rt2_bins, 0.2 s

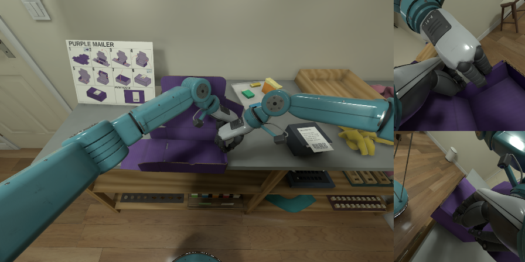R 469 -102 892, 1 1 -100, 2 100 1, 0, tips 14 42 124, 21 51 124, 4 52 124. L 534 -102 890, 1 0 -100, -8 100 0, 0, tips 13 -46 122, 21 -50 125, 3 -46 123. Base. Head 0 49. Camera 150 0 1347, 66 0 -75, 0 -100 0

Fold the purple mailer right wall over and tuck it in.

0 128 128 124 127 128 128 255 129 134 125 128 123 126 128 126 127 128 128 128 128 128 128 255 128 128 128 128 128 128 128 128 128 128 128 128 128 128
